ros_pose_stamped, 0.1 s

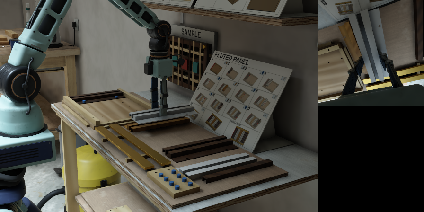R 519 26 957, 0 0 -100, -3 -100 0, 53. Base. Camera -220 -1288 1418, 47 83 -29, 87 -49 0
pose: {position: {x: 0.5188, y: 0.0262, z: 0.9566}, orientation: {x: 1.000, y: -0.016, z: 0.002, w: 0.000}}
gripper: {position: 0.0528}
base: {forward: 0.0000, left: 0.0000, turn_left: 0.000}

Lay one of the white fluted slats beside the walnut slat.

pose: {position: {x: 0.5088, y: 0.0797, z: 0.9572}, orientation: {x: 1.000, y: -0.014, z: 0.005, w: -0.001}}
gripper: {position: 0.0401}
